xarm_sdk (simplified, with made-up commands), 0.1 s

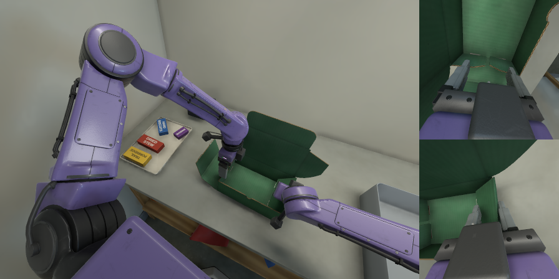R 499 -17 63, 57 12 -81, 11 -99 -7, 41. L 468 198 85, 1 0 -100, -100 -6 -1, 83. Base. Head 34 49. Camera 112 43 664, 55 37 -75, 56 -83 0
right.set_servo_cartesian([499.3, -16.7, 62.8, -175.4, -35.2, 3.6])
right.set_gripper_position(371)
left.set_servo_cartesian([468.1, 197.9, 84.6, -179.6, 0.0, -86.8])
left.set_gripper_position(752)
base.move(0.0, 0.0, 0.0)
head.move(34.2, 48.6)

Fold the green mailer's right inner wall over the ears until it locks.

right.set_servo_cartesian([499.8, -24.1, 45.8, -185.8, -35.0, 3.9])
right.set_gripper_position(318)
left.set_servo_cartesian([468.4, 198.8, 75.6, -180.0, -0.1, -86.7])
left.set_gripper_position(756)
head.move(34.1, 48.6)
